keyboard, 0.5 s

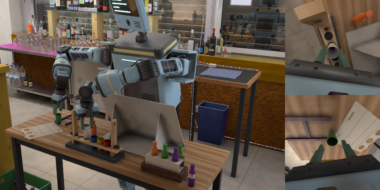R -513 705 1844, -20 98 6, -28 0 -96, 58. L -277 660 1510, -7 99 13, 88 0 48, 36. Base. Camera 791, 0 31 95, 100 -1 0

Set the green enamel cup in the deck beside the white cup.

R> f24 L> x36
